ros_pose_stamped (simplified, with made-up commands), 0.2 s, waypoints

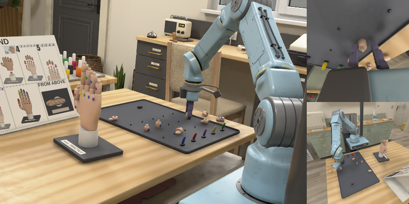R 530 -324 30, -1 0 -100, 70 -71 0, 29. Base. Camera -269 901 466, 60 -75 -27, -76 -64 10
pose: {position: {x: 0.5304, y: -0.3235, z: 0.0302}, orientation: {x: -0.925, y: -0.379, z: 0.002, w: 0.001}}
gripper: {position: 0.0288}
base: {forward: 0.0000, left: 0.0000, turn_left: 0.000}

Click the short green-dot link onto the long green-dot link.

pose: {position: {x: 0.5320, y: -0.3246, z: 0.0269}, orientation: {x: -0.925, y: -0.379, z: 0.002, w: 0.000}}
base: {forward: 0.0000, left: -0.0001, turn_left: 0.000}
